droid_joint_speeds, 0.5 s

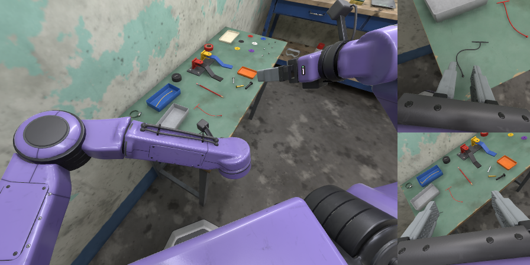R joints 143 107 80 141 60 96 0, 412 -346 303, 79 13 -60, 14 -99 -3, 94. L joints 100 -11 78 103 23 118 83, 384 -133 66, 64 9 -77, 14 -99 0, 28. Torso joints 654. Camera 119 -26 560, 55 -19 -82, -32 -95 0

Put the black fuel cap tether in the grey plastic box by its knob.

[0.00, 0.01, 0.00, 0.00, 0.00, 0.00, -0.01, 0.00, 0.00, -0.01, 0.00, -0.02, 0.00, 0.00, 0.00, 0.71, 0.000]
